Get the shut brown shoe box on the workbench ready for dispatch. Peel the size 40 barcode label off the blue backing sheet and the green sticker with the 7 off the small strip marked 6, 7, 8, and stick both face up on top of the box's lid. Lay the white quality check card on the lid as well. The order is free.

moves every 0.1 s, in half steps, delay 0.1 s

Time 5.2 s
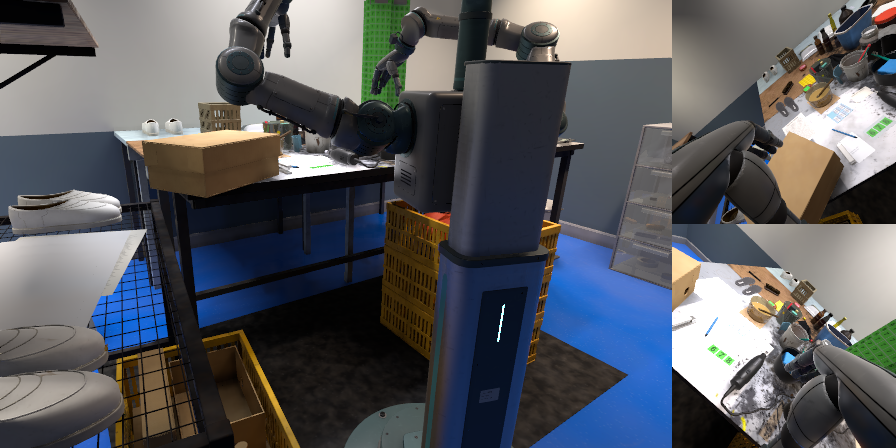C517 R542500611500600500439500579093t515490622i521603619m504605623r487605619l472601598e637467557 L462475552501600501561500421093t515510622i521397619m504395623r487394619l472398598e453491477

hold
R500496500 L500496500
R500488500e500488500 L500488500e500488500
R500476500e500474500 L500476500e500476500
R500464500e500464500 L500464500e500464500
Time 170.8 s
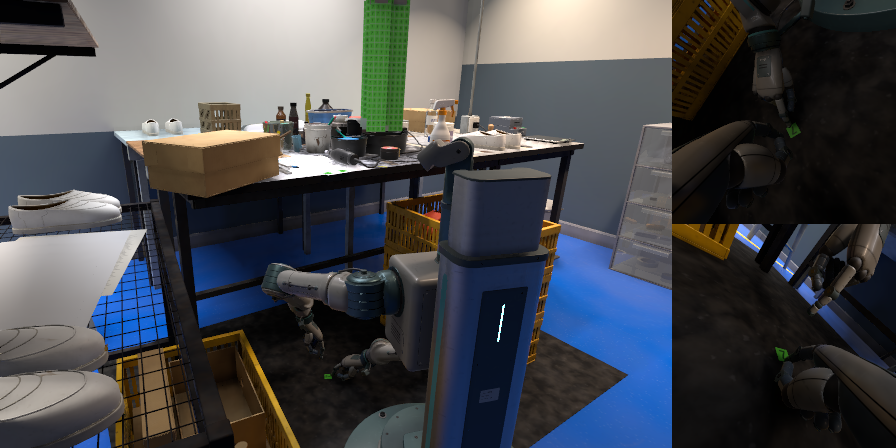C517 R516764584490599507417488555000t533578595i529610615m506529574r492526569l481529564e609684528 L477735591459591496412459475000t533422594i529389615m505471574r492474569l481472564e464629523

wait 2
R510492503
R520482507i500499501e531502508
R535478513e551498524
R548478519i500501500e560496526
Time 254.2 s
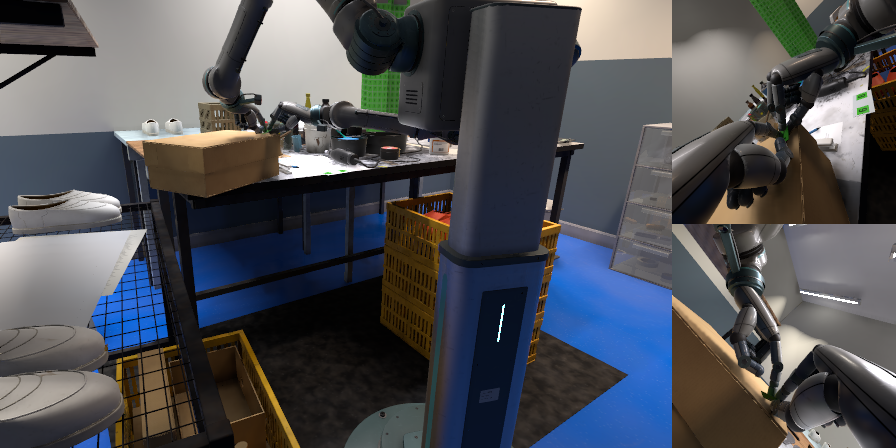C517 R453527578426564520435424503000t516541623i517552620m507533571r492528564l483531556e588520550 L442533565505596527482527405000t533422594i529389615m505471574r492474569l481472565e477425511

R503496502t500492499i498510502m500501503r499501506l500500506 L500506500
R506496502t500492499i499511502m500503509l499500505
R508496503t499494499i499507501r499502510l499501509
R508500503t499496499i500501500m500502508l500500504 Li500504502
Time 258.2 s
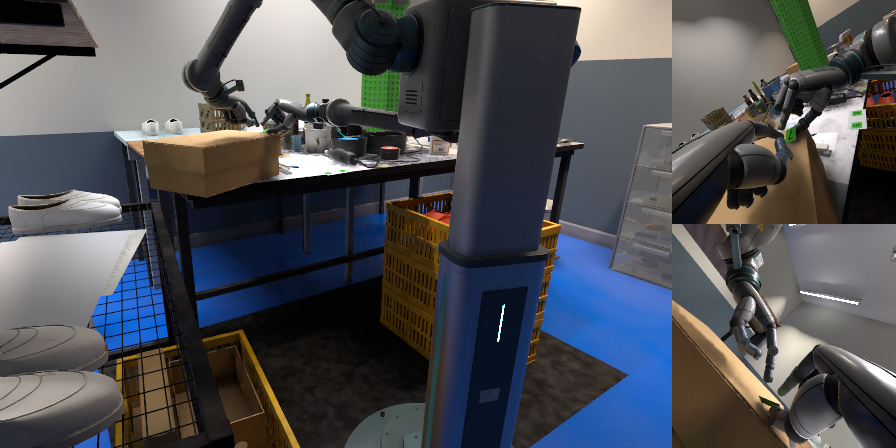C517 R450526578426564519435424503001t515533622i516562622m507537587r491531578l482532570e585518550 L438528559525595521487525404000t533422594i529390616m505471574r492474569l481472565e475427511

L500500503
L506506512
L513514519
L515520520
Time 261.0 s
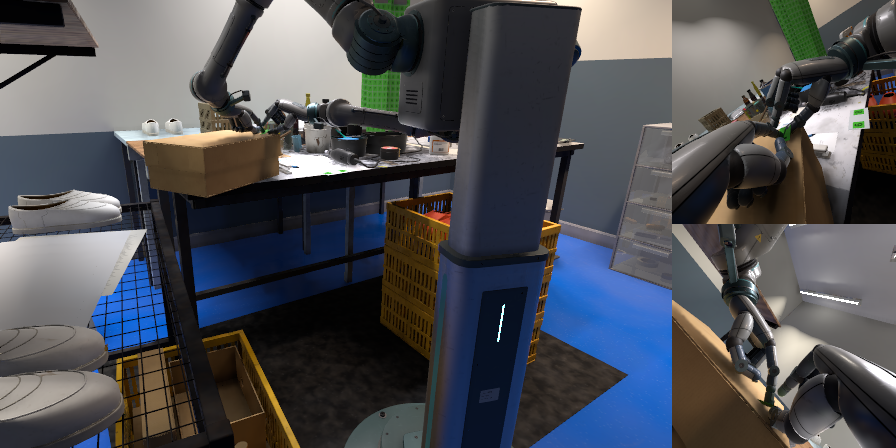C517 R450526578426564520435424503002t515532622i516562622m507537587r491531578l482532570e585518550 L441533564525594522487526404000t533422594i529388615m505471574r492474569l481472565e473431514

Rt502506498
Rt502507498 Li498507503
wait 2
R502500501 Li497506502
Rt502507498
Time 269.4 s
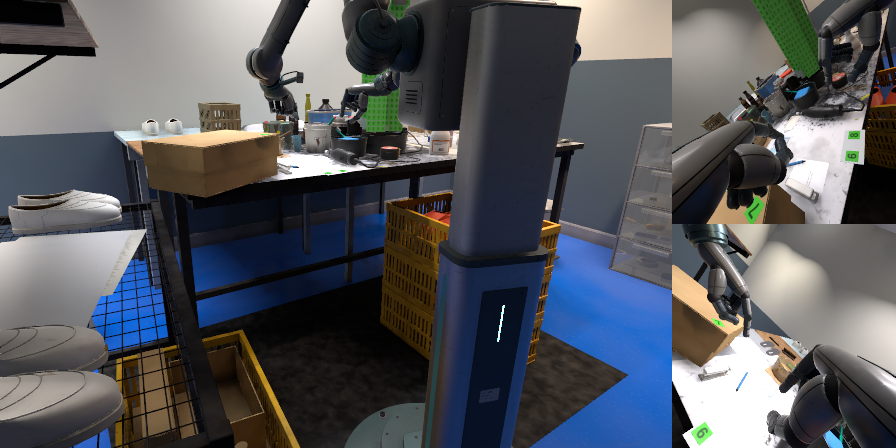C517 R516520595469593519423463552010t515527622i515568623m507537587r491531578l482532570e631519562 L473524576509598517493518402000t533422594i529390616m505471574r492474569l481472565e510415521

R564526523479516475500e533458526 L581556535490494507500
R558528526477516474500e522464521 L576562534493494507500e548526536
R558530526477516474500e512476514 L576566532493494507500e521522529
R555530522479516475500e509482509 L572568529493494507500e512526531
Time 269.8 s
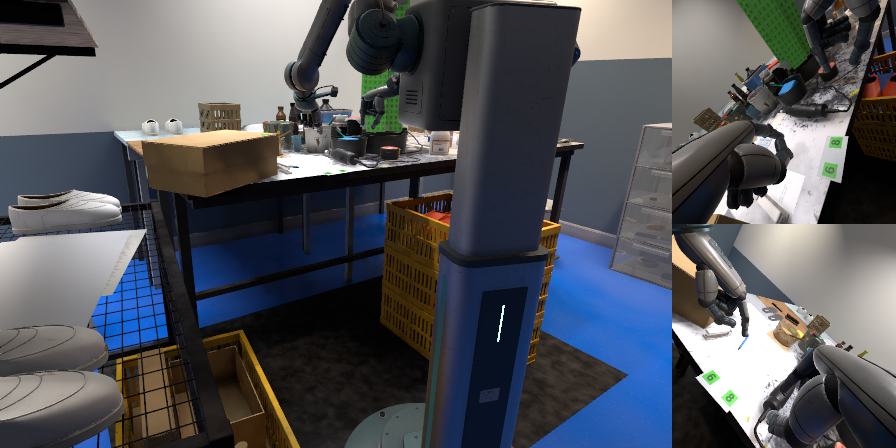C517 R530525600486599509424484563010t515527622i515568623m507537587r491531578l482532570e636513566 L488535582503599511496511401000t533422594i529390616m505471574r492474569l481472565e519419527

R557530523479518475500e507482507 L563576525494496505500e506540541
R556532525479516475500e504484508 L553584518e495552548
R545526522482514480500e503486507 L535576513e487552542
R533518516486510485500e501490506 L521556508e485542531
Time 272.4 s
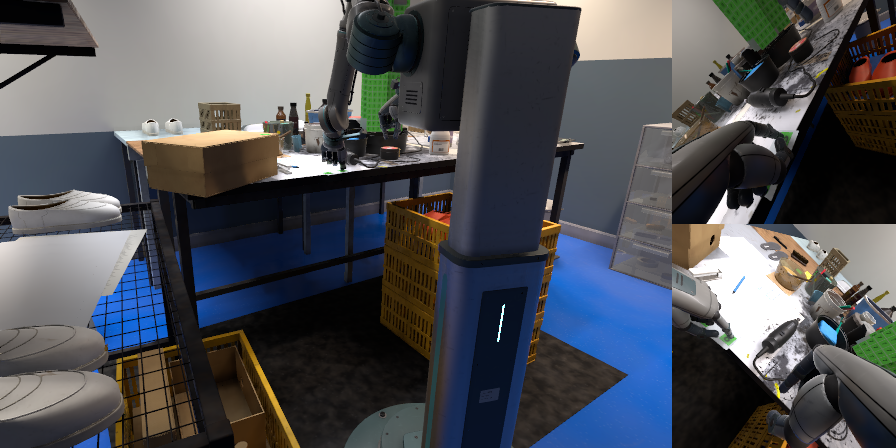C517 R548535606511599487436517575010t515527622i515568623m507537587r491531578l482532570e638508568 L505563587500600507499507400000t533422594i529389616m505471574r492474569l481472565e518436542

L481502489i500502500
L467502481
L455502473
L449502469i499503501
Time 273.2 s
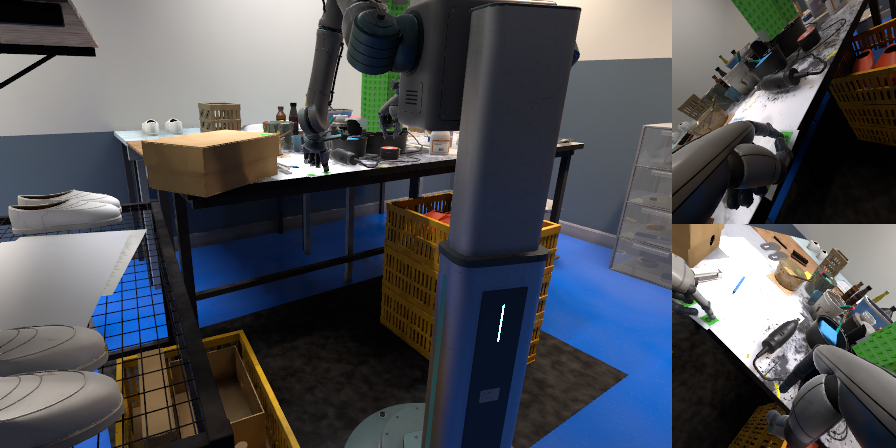C517 R548535606511599487436517575010t515527622i515568623m507537587r491531578l482532570e638508568 L490563578500600508499508400000t533422594i529389615m505471574r492474569l481472565e505436540

L467502481
L481502489i499503502
Li499504502
hold
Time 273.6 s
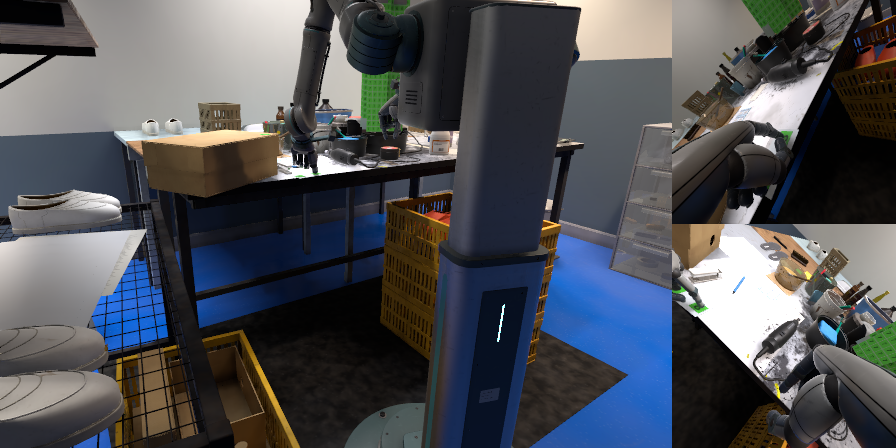C517 R548535606511599487436517575010t515527622i515568623m507537587r491531578l482532570e638508568 L482563574500600508499508400000t533422594i529389615m505471574r492474569l481472565e499436538

Li499503501
Li499504502
hold
Le472496485
Li499503501e438492466
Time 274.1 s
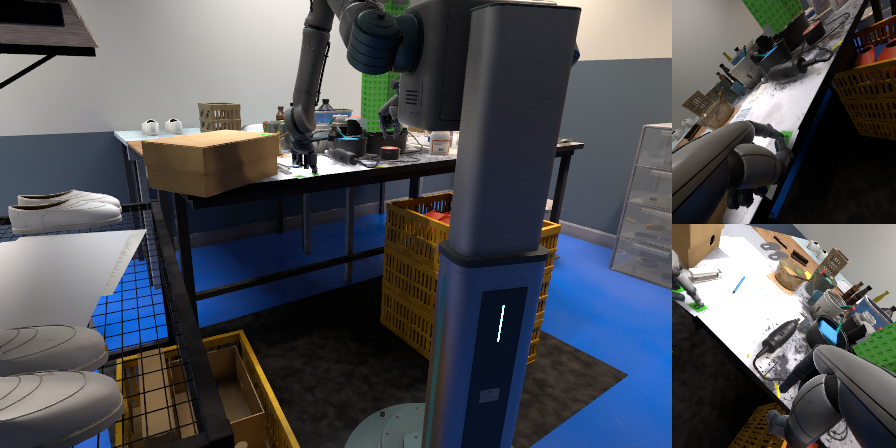C517 R548535606511599487436517575010t515527622i515568623m507537587r491531578l482532570e638508568 L482563574499600508499508400000t533422594i529389616m505471574r492474569l481472565e496435536

Li499502501e426494455
Le429500452
Li499503501e433506453
L502502501i499502501e437510453
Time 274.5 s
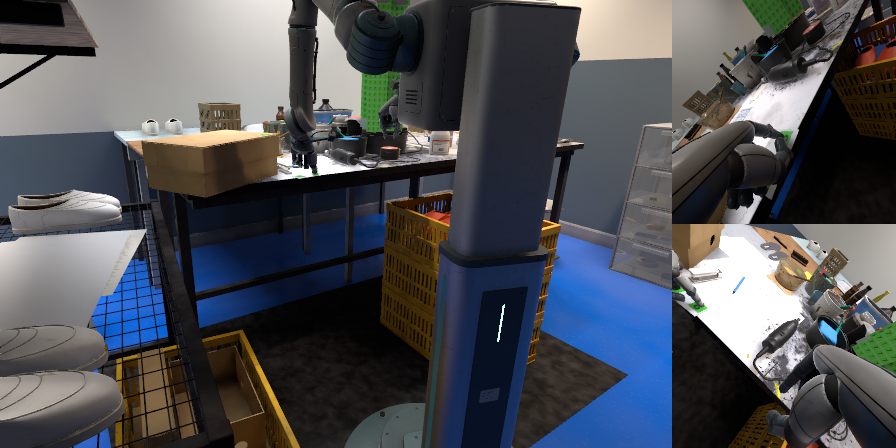C517 R548535606511599487436517575010t515527622i515568623m507537587r491531578l482532570e638508568 L482563574499600508499508400000t533422594i529389615m505471574r492474569l481472565e484435529

Le445514453
L500502503498500499500i500504501e449518454
L500502503e454520458
Le457520460
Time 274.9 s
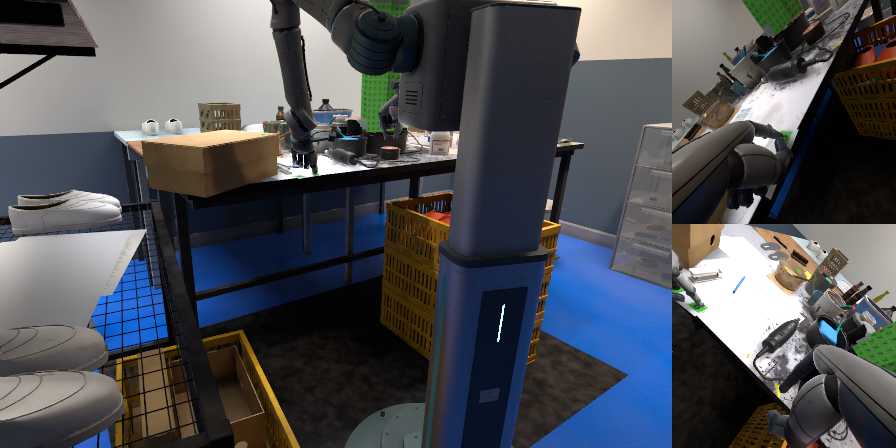C517 R548535606511599487436517575010t515527622i515568623m507537587r491531578l482532570e638508568 L482563574500600508499508400000t533422594i529389615m505471574r492474569l481472565e469438516

Li500504501e463522462
L502502501i500505502e465524463
Li500505502e468524465
L502502501e475524470
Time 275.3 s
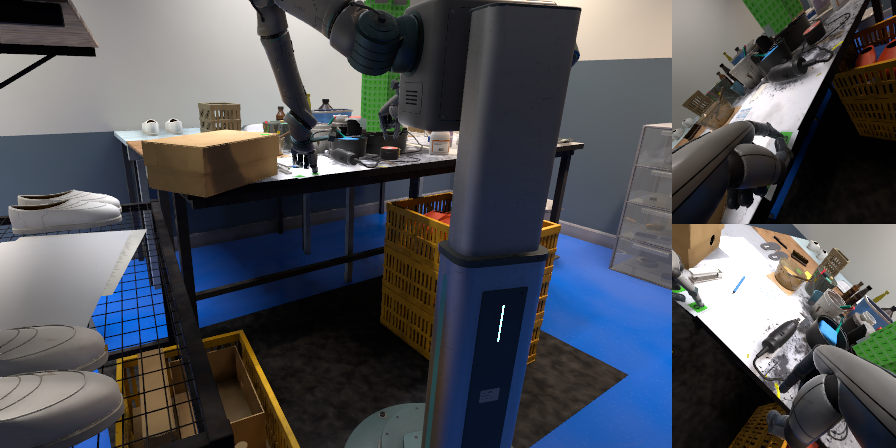C517 R548534606511599487436517575010t515527622i515568623m507537587r491531578l482532570e638508568 L482563574499600508500508400000t533422594i529390615m505471574r492474569l481472565e461443507

L502490501e487506474
L502468501
L498456516500494500500i500501501
L497456535500484500500i500497499
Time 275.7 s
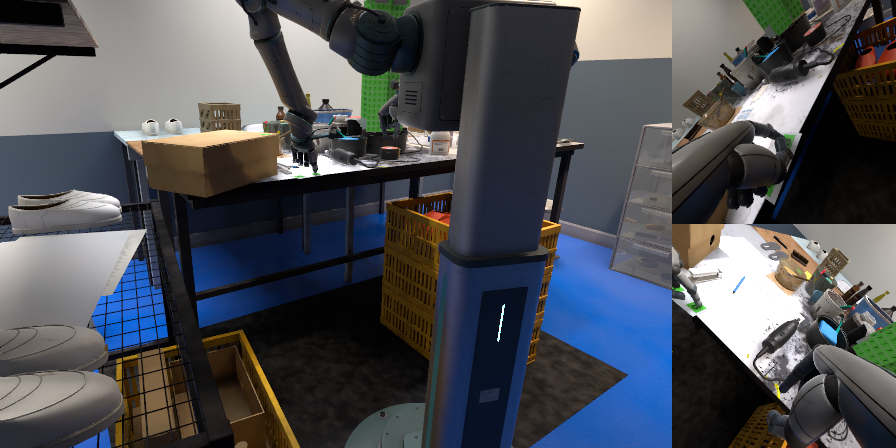C517 R548535606511599487436517575010t515527622i515568623m507537587r491531578l482532570e638508568 L482559574500600507500507400000t533422594i529394617m505471574r492474569l481472565e461441504

L494466550500476500500i500496499
L493476559500468500500
L492484563499464502500i500498499
L493484566499464502500
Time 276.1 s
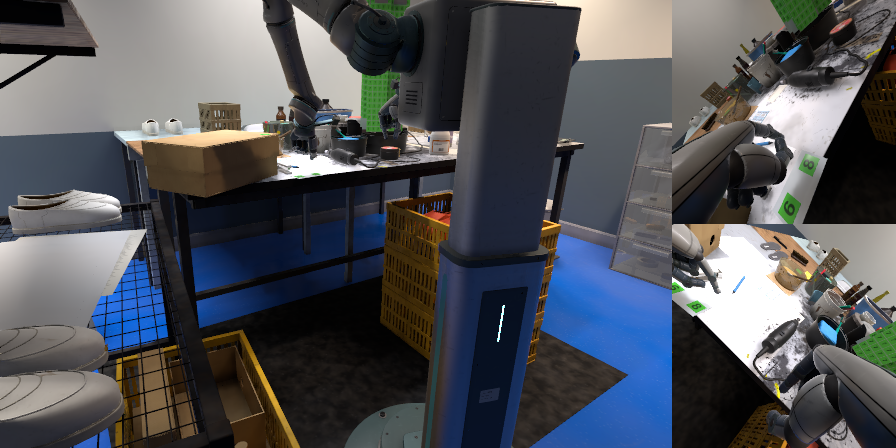C517 R548535606511599487436517575010t515527622i515568623m507537587r491531578l482532570e638508568 L481552585499600507520507402000t533422594i529390616m505471574r492474569l481472565e473433516

L494484567500466500500
L494486567502466501500e572492558
L494490564502466501500e574498558
L492492563502464501500e583504556
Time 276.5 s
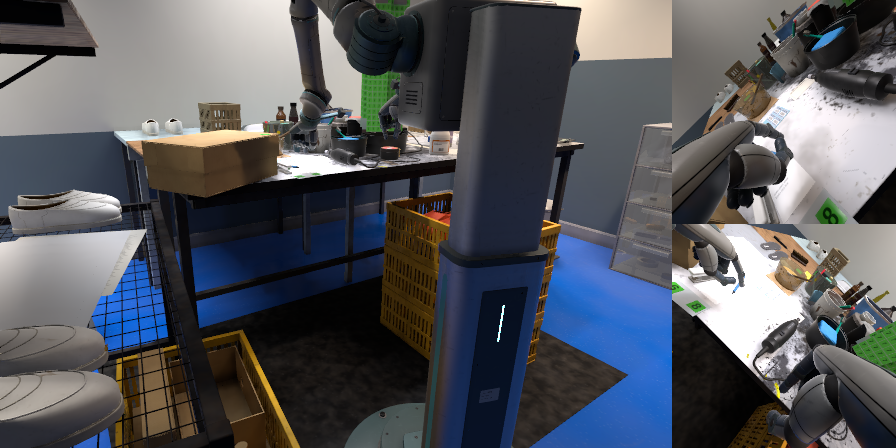C517 R548535606511599487436517575010t515527622i515568623m507537587r491531578l482532570e638508568 L479549600497600507545507411000t533422594i529390615m505471574r492474569l481472565e489431529

L494496560500464503500e587512554
L496500554499464502500
L497502549502466501500e560528540
L497504549502464501500e531536532
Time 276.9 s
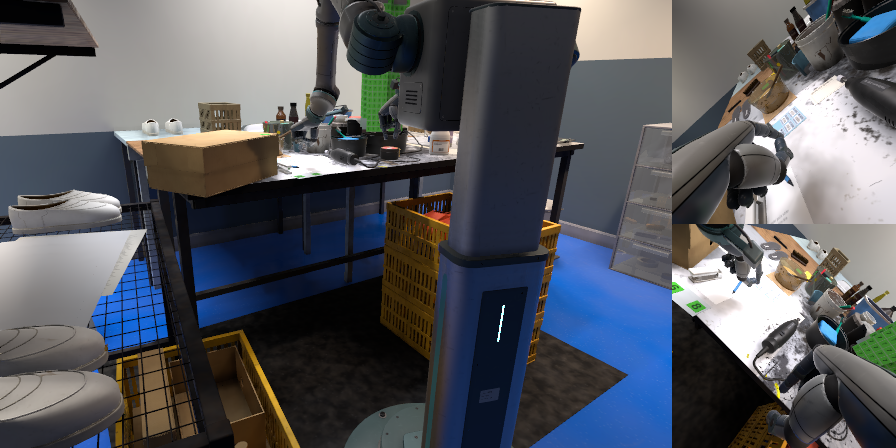C517 R548535606511599487436517575010t515527622i515568623m507537587r491531578l482532570e638508568 L478549612495600506567508426000t533422594i529390615m505471574r492474569l481472565e505435540

L495508548500464500500
L497510549500466500500
L496510547500466503500
L496510544500464503500
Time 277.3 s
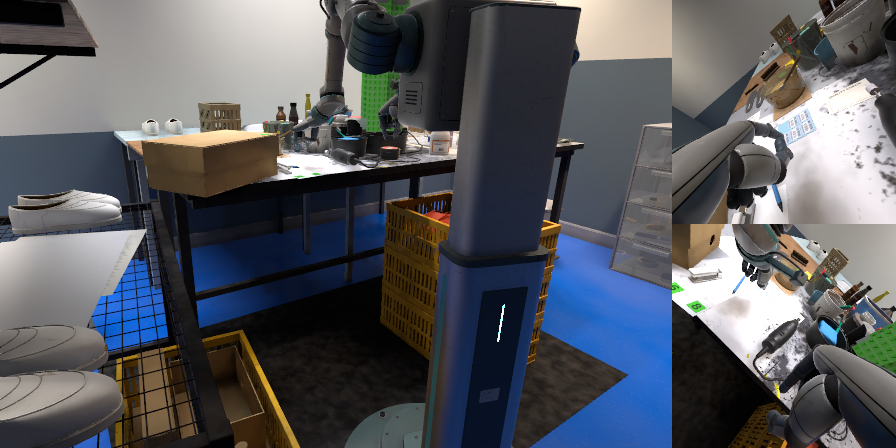C517 R548535606511599487436517575010t515527622i515568623m507537587r491531578l482532570e638508568 L478551623494600504584508446000t533422594i529390615m505471574r492474569l481472565e507446546

L496514541500466500500
L494518540500468500500
L492526536502472501500
L489536526502480501500
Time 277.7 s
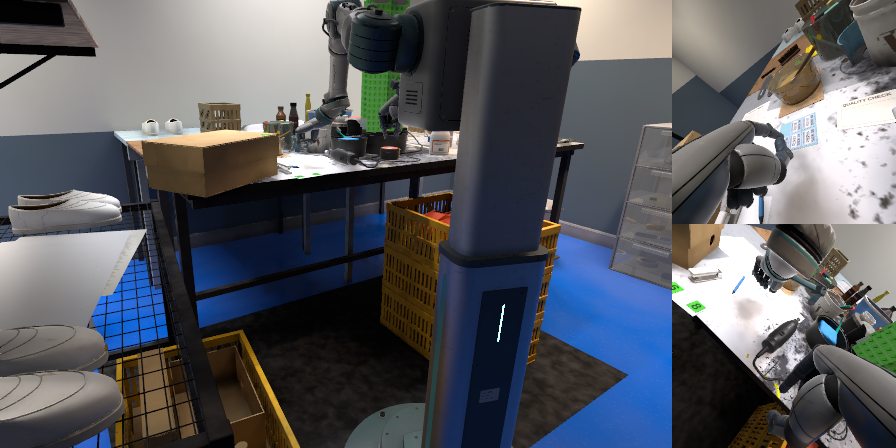C517 R548535606511599487436517575010t515527622i515568623m507537587r491531578l482532570e638508568 L477554632493600502595507469000t533422594i529390615m505471574r492474569l481472565e508461551

L490530515502488501500
L495514507
L499502502
hold
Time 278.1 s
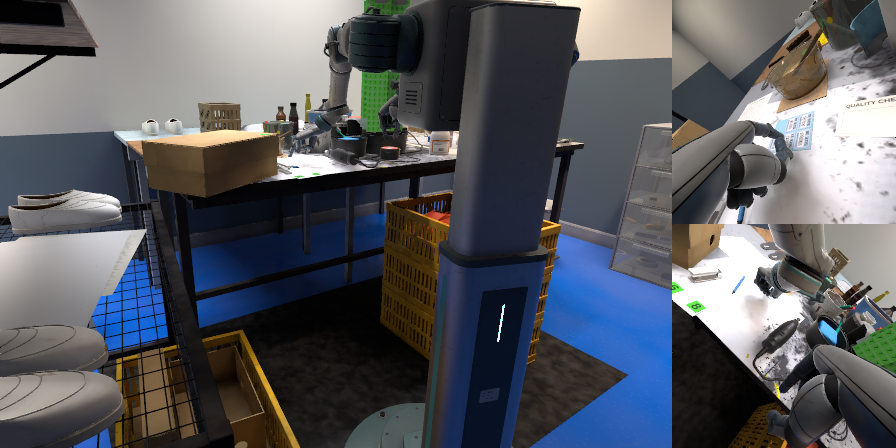C517 R548535606511599487436517575010t515527622i515568623m507537587r491531578l482532570e638508568 L475559634493600502597508477000t533422594i529390615m505471574r492474569l481472565e508469552

hold
L499502502
L496508502
L496510502
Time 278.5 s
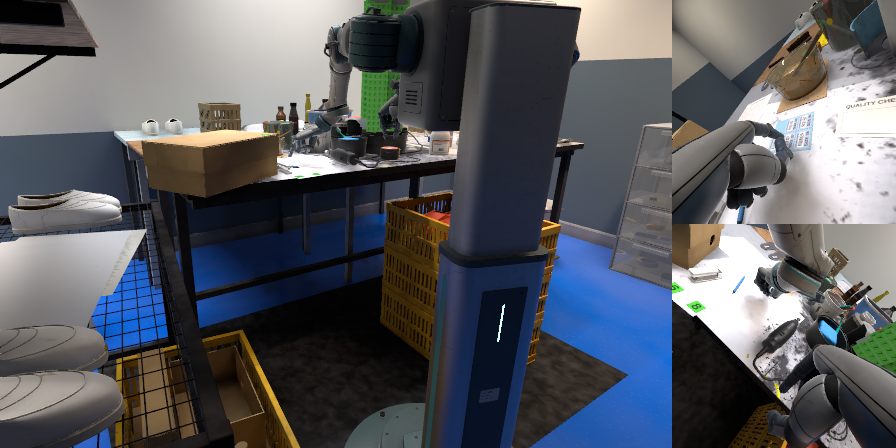C517 R548535606511599487436517575010t515527622i515568623m507537587r491531578l482532570e638508568 L475560634492600502597508477000t533422594i529390615m505471574r492474569l481472565e508470552

L497510500
L499510502
L499512502
L499512502
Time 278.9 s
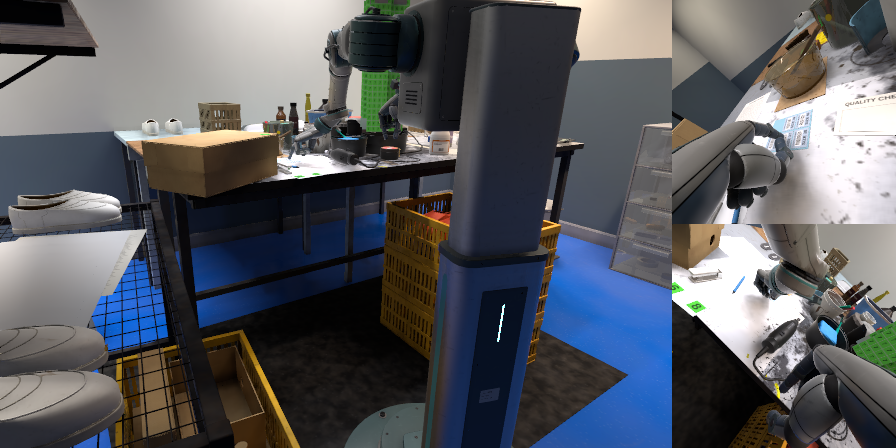C517 R548535606511599487436517575010t515527622i515568623m507537587r491531578l482532570e638508568 L475562635492600502597508477000t533422594i529390615m505471574r492474569l481472565e508473552

L499512502
L500512500
L500500500
hold
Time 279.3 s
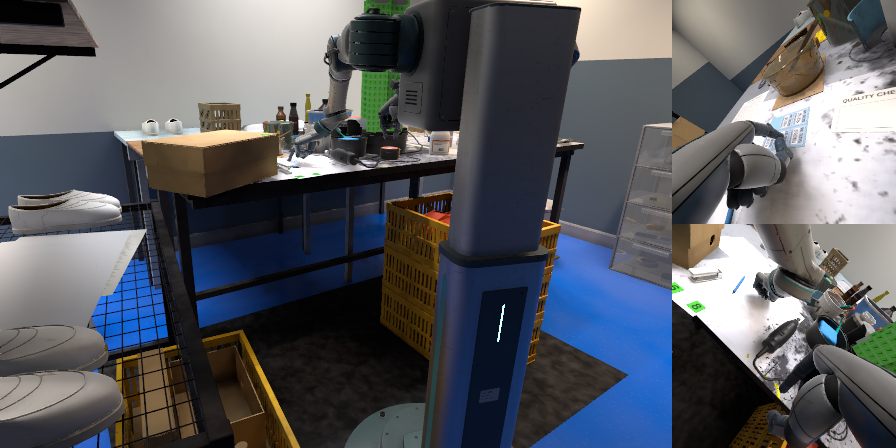C517 R548534606511599487436517575010t515527622i515568623m507537587r491531578l482532570e638508568 L475564635492600502597508477000t533422594i529389615m505471574r492474569l481472565e508474552

hold
hold
hold
hold
hold
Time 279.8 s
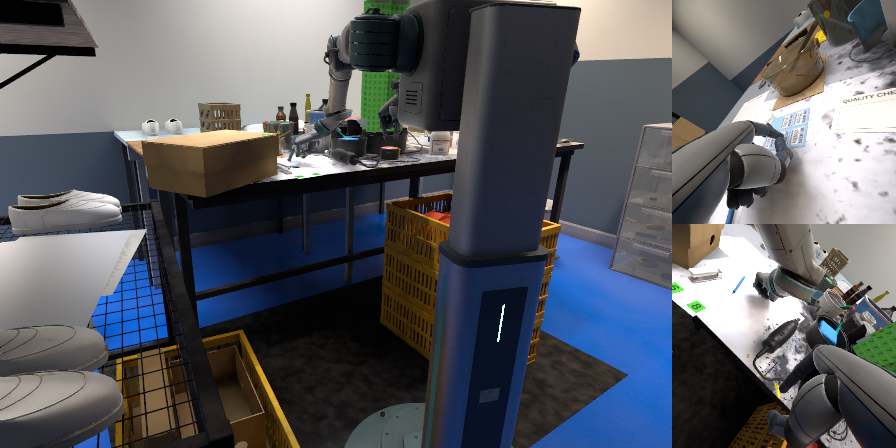C517 R548535606511599487436517575010t515527622i515568623m507537587r491531578l482532570e638508568 L475563635492600502597508477000t533422594i529389615m505471574r492474569l481472565e508474552

L503502495500504500500
L508502489500512500500
L513502478498520499500i500502501
L518504468498526499500
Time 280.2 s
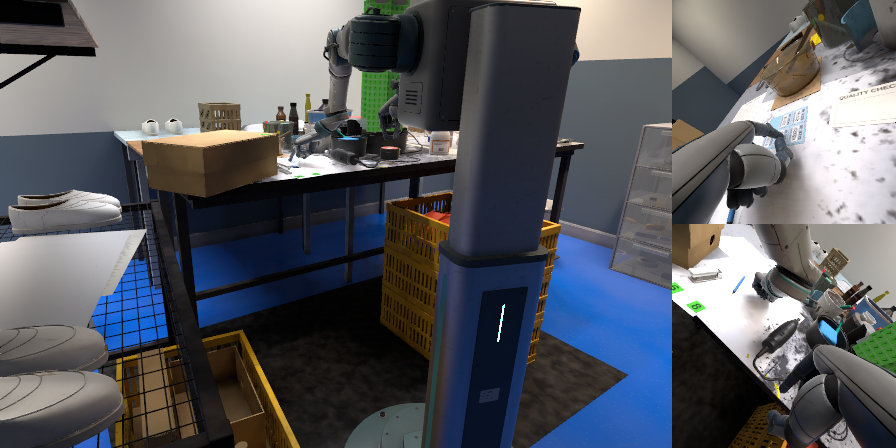C517 R548535606511599487436517575010t515527622i515568623m507537587r491531578l482532570e638508568 L476564633492600503595509471000t533422594i529388615m505471574r492474569l481472565e508471552

L521504463500530500500
L522504462500532500500
L517502466498532499500i500503502
L514502470498532499500i500504502
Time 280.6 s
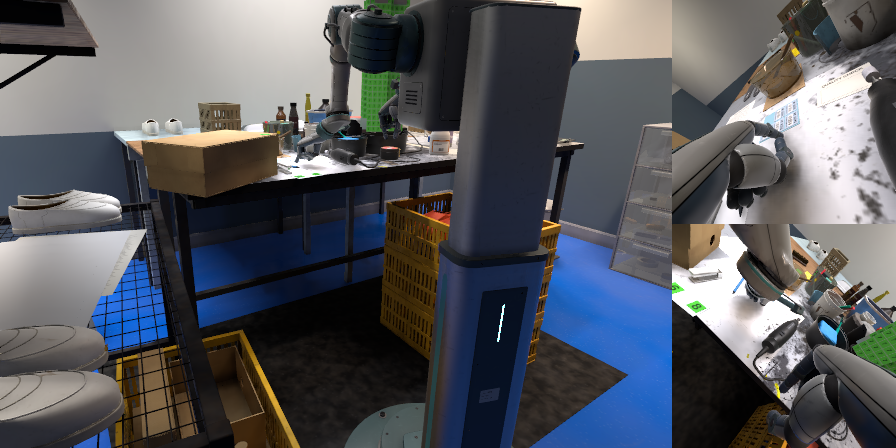C517 R548535606511599487436517575010t515527622i515568623m507537587r491531578l482532570e638508568 L480564626492600505586509449000t533422594i529388615m505471574r492474569l481472565e508458550

L510504473498532499500
L510504475498532499500
L508504474498532499500
L510504473498532499500
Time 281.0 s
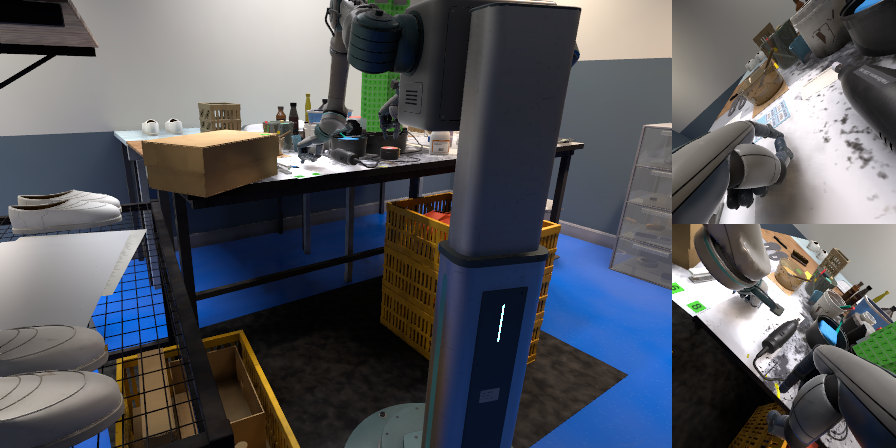C517 R548535606511599487436517575010t515527622i515568623m507537587r491531578l482532570e638508568 L482564619493600507568510428000t533422594i529388615m505471574r492474569l481472565e509449548

L507504476498526499500
L506504482498520499500
L503504490498514499500i500505502
L502504497
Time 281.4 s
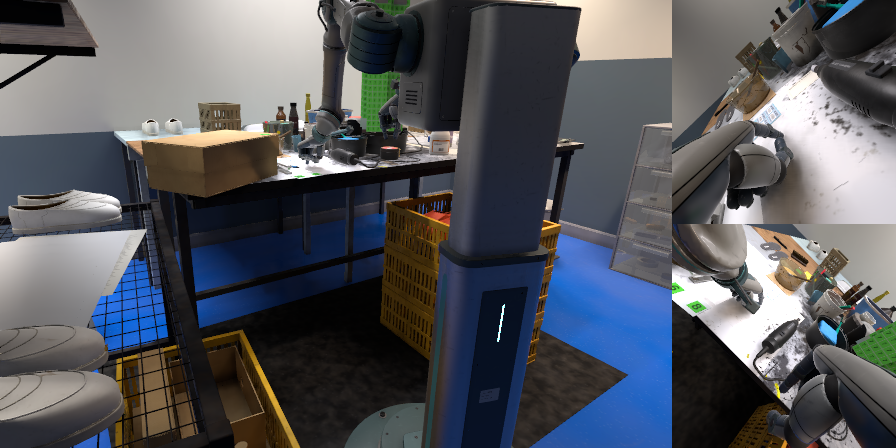C517 R548535606511599487436517575010t515527622i515568623m507537587r491531578l482532570e638508568 L483564615494600507556510418000t533422594i529388615m505471574r492474569l481472565e504446545

Li500506502
Li500505502
Li500506502
L498494503
L496476509i500506502
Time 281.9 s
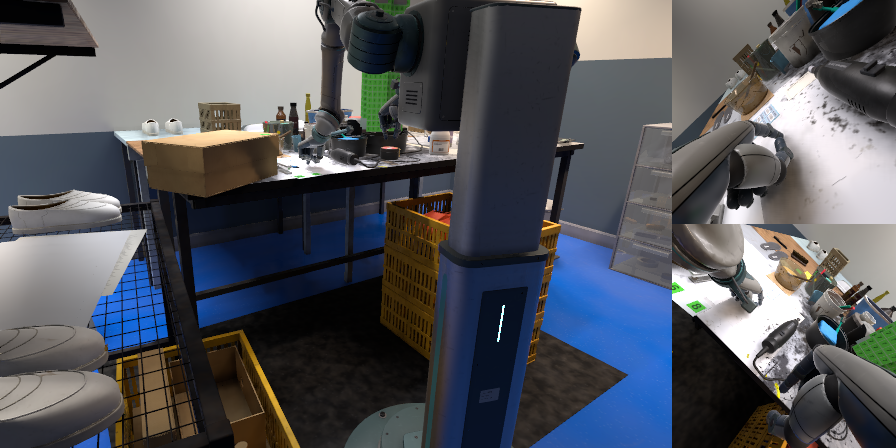C517 R548535606511599487436517575010t515527622i515568623m507537587r491531578l482532570e638508568 L484564615494600507556509417000t533422594i529389615m505471574r492474569l481472565e503446545

L491472516498490499500
L488480521500476500500i500498500e548502512
L488490528500468500500i500496499e550516516
L486496534500466500500
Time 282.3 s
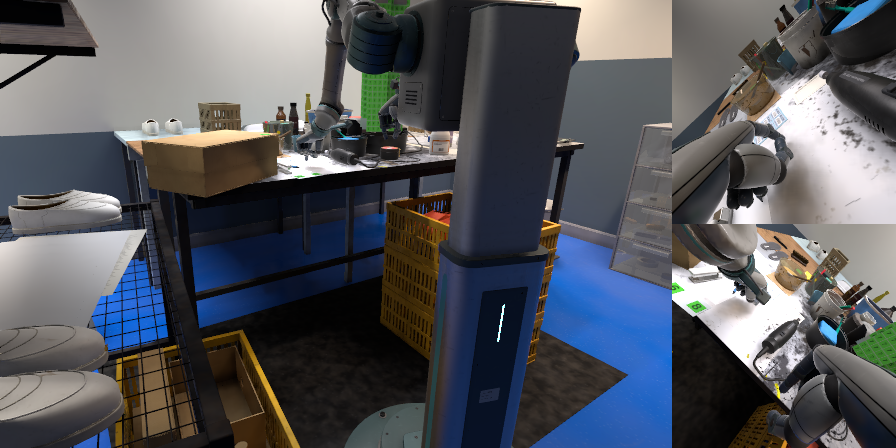C517 R548534606511599487436517575010t515527622i515568623m507537587r491531578l482532570e638508568 L482559619494600506565508424000t533422594i529392617m505471574r492474569l481472565e512445546

L485498536502466501500
L484498533500466500500
L484498533500466500500
L482498532500466500500
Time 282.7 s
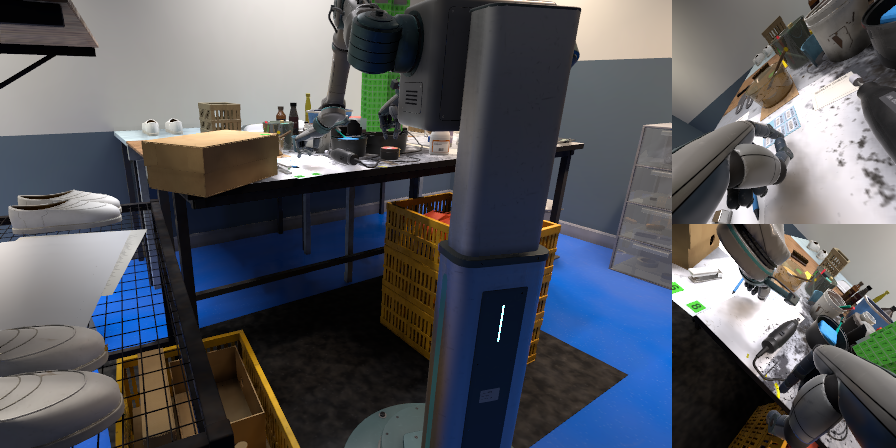C517 R548535606511599487436517575010t515527622i515568623m507537587r491531578l482532570e638508568 L478559626493600505582508444000t533422594i529390616m505471574r492474569l481472565e510453549

L484500530500466500500
L485502528500466500500
L484510526502472501500
L483520524502478501500
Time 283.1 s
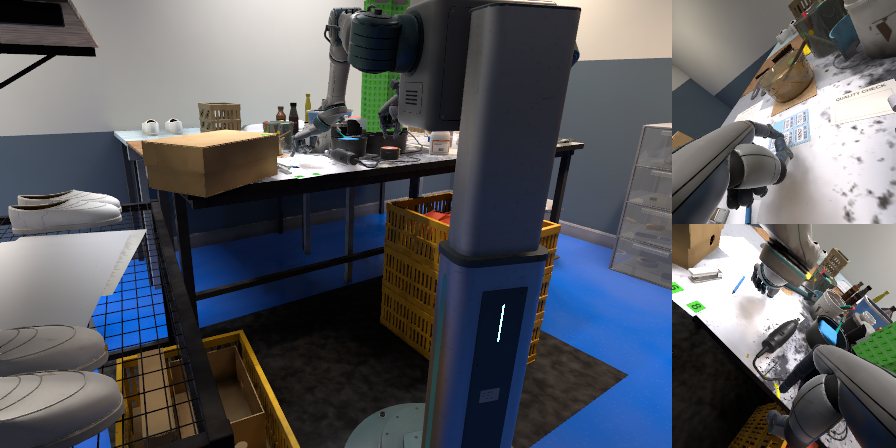C517 R548535606511599487436517575010t515527622i515568623m507537587r491531578l482532570e638508568 L475559632493600503594507466000t533422594i529390616m505471574r492474569l481472565e509464551

L484520518500484500500
L489516509500490500500
L495508504
hold
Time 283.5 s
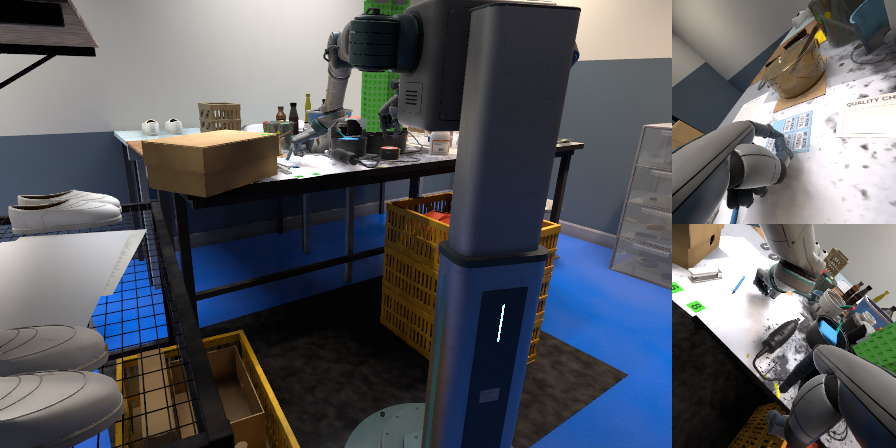C517 R548535606511599487436517575010t515527622i515568623m507537587r491531578l482532570e638508568 L473563635493600502597507476000t533422594i529390616m505471574r492474569l481472565e508473552

L500500500
hold
hold
L500502500
hold
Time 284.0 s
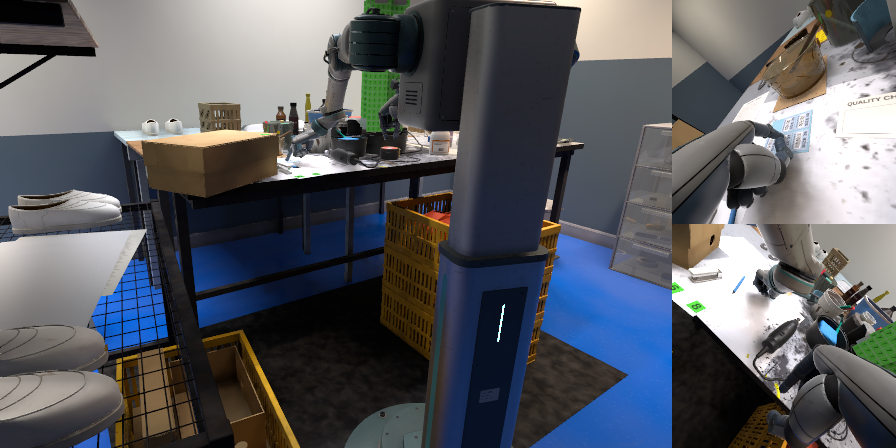C517 R548535606511599487436517575010t515527622i515568623m507537587r491531578l482532570e638508568 L472563635493600502597508476000t533422594i529390616m505471574r492474569l481472565e508474552

L500504500
L500506500
L500506500
L500506500
hold
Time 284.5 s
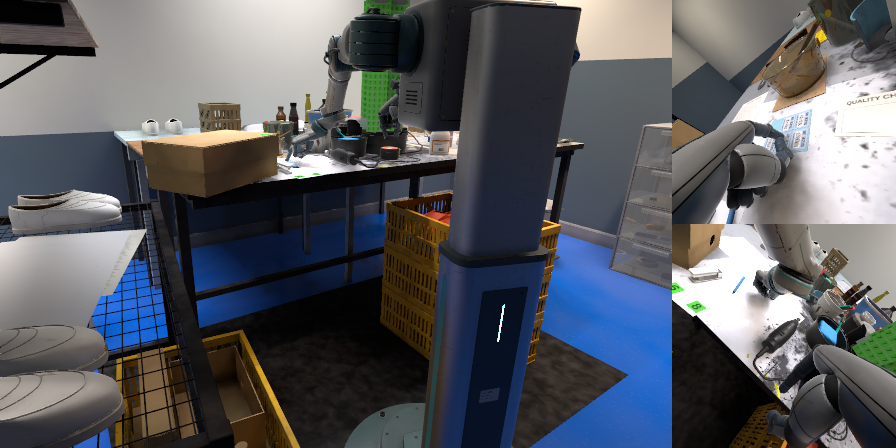C517 R548535606511599487436517575010t515527622i515568623m507537587r491531578l482532570e638508568 L472564635492600502597508476000t533422594i529389615m505471574r492474569l481472565e509475552

Li500501500
hold
Li500502500
L500506500
Li500502501
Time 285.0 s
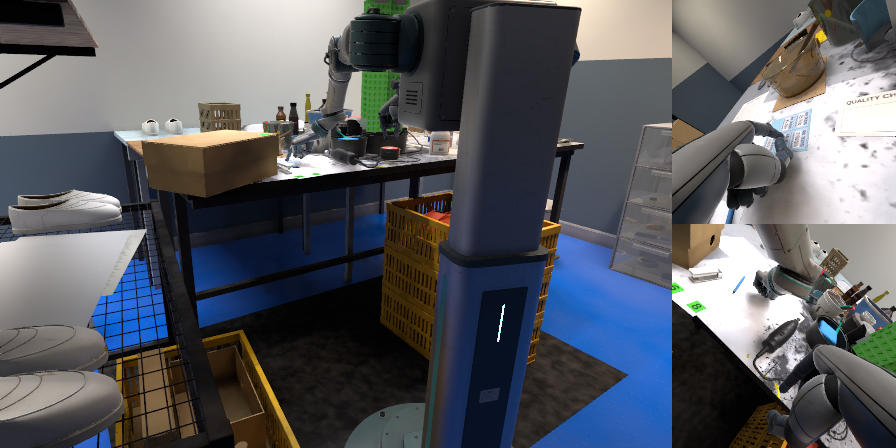C517 R548535606511599487436517575010t515527622i515568623m507537587r491531578l482532570e638508568 L472564636492600503597508476000t533422594i529389615m505471574r492474569l481472565e509475552

Li500501501
Li500501501
Li500503501
Li500503502
hold
L501504498498500499500i500503502
L505506493498502499500i501504501
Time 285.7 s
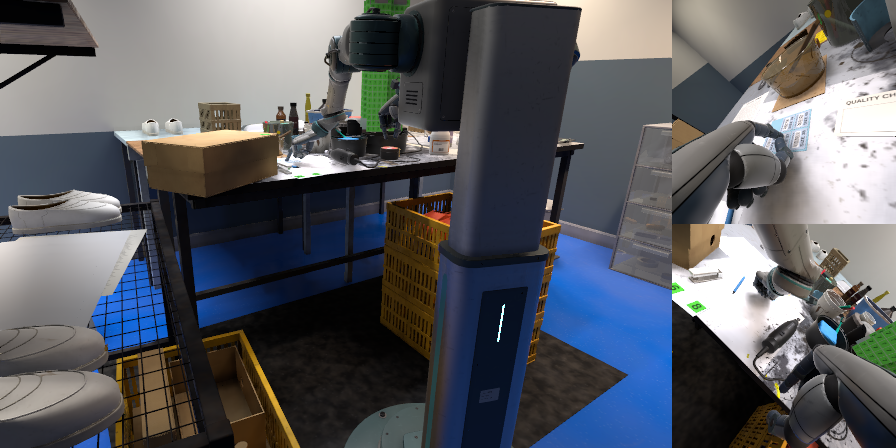C517 R548534606511599487436517575010t515527622i515568623m507537587r491531578l482532570e638508568 L472564636492600503597509476000t533422594i529389616m505471574r492474569l481472565e509475552

L510506490
L513506485497504498500
L517504483497510498500i499505502
L517504480498514499500
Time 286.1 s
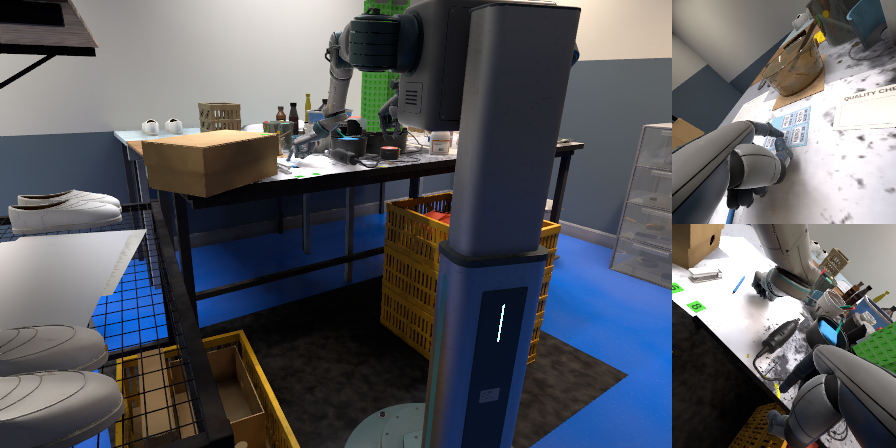C517 R548535606511599487436517575010t515527622i515568623m507537587r491531578l482532570e638508568 L474564633491600502596509473000t533422594i530387614m505471574r492474569l481472565e510470552

L517504480500518497500
L515506479498518496500i498506503
L514506480497516498500
L512506484498512499500i498508503
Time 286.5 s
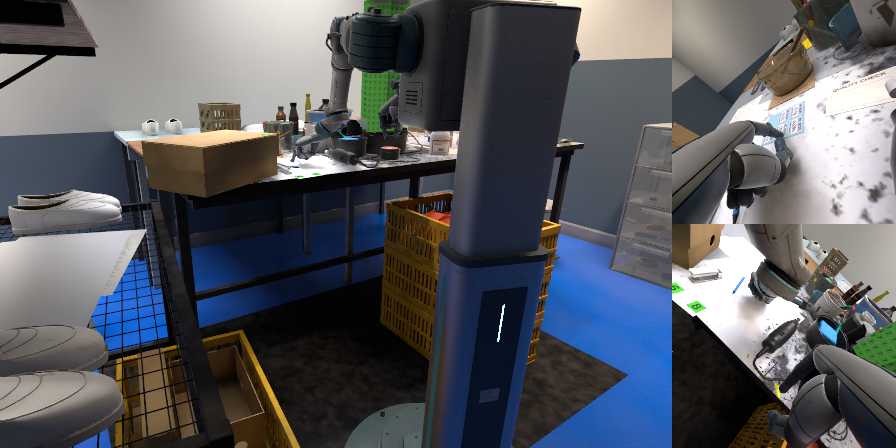C517 R548535606511599487436517575010t515527622i515568623m507537587r491531578l482532570e638508568 L477564629492600503592509461000t533422594i530387614m505471574r492474569l481472565e510462551

L507504490500508497500i499508503
hold
L501506498
Li500506503
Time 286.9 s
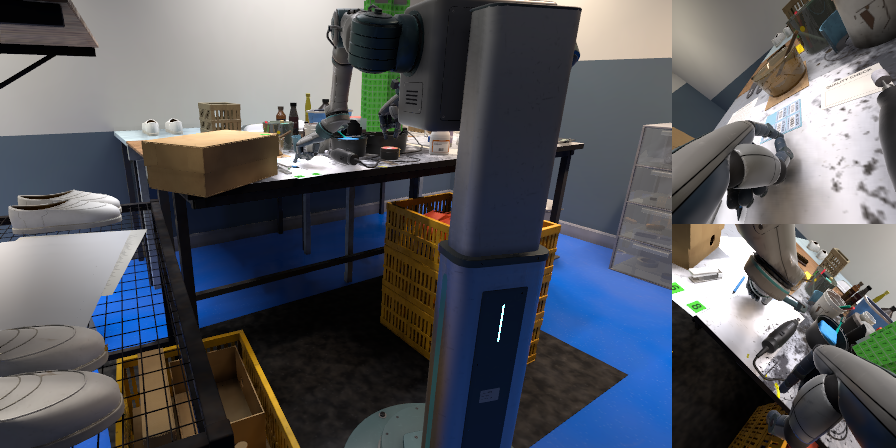C517 R548535606511599487436517575010t515527622i515568623m507537587r491531578l482532570e638508568 L478564628492600504590509456000t533422594i528390615m505471574r492474569l481472565e510460551

hold
L500496500
L495484504497498498500i500505502
L478478517498488499500i500505502
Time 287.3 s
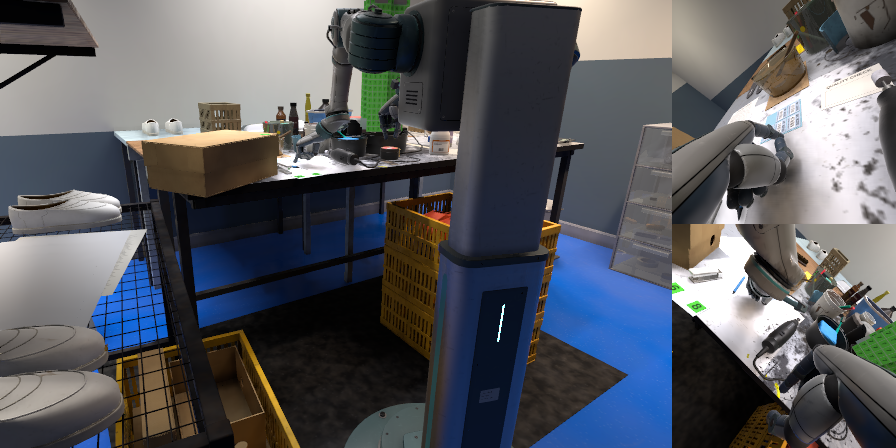C517 R548535606511599487436517575010t515527622i515568623m507537587r491531578l482532570e638508568 L478563628492600504590509456000t533422594i529391617m505471574r492474569l481472565e510459551

L456484530500478500500i500499499
L451498534500474500500i500496498
L458510529498478499500i500495498
L473514518500486500500
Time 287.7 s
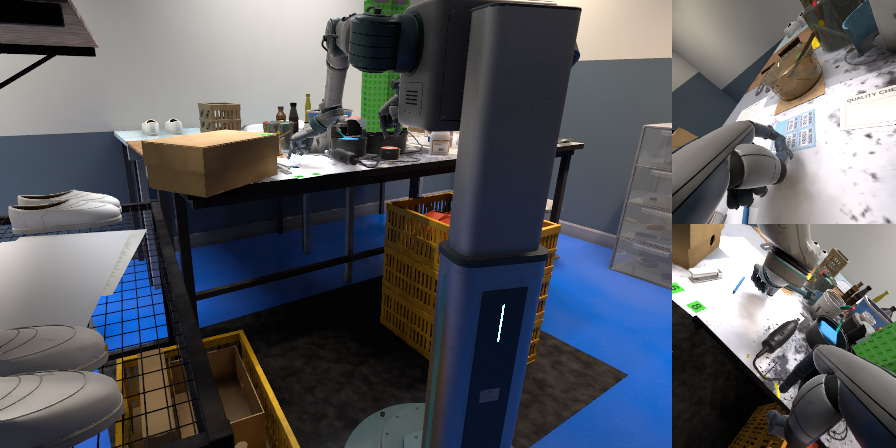C517 R548534606511599487436517575010t515527622i515568623m507537587r491531578l482532570e638508568 L471561633492600502595508469000t533422594i529393617m505471574r492474569l481472565e507467551

L487512508502492501500
hold
L499502502
hold
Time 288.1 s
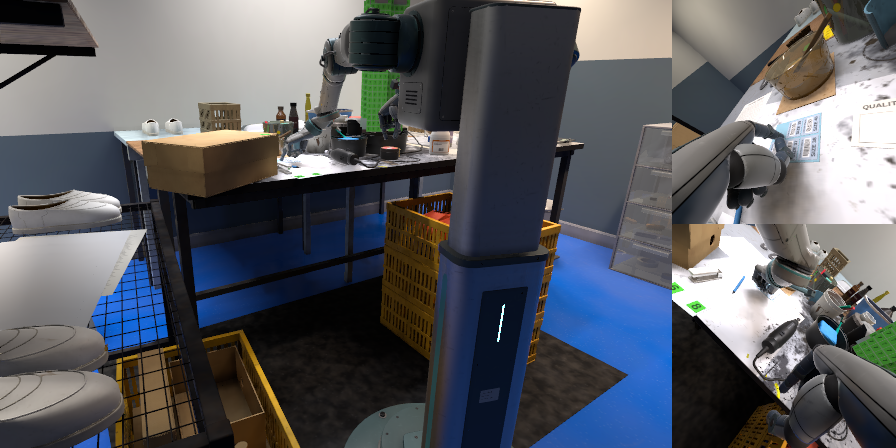C517 R548535606511599487436517575010t515527622i515568623m507537587r491531578l482532570e638508568 L467563635492600501597508476000t533422594i529390616m505471574r492474569l481472565e506477551

hold
hold
hold
Li500500499
L500502500
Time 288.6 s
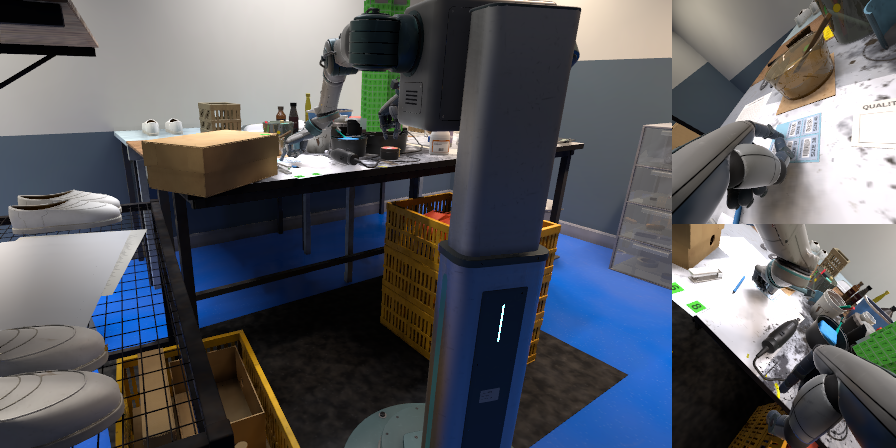C517 R548535606511599487436517575010t515527622i515568623m507537587r491531578l482532570e638508568 L467563636492600502597508476000t533422594i529390616m505471574r492474569l481472565e506477551

L500504500
L500504500
Li500499500
L500504500
